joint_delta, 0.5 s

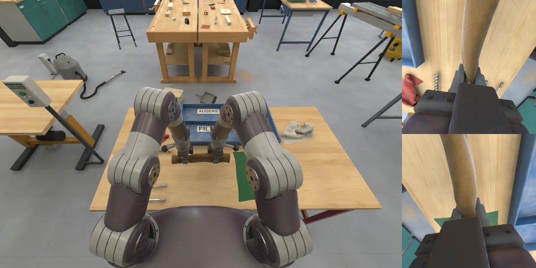R joints -16 43 19 98 0 19 -74, 435 -78 916, 0 0 -100, 100 2 0, 28. L joints -16 52 1 110 1 17 -74, 429 84 917, 0 0 -100, -100 -1 0, 23. Torso joints 800. Base. Head 0 52. Camera 17 1 1669, 61 0 -79, 0 -100 0

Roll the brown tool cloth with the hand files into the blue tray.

R501500500500501500498490 L501500500500505500495490 B516493500
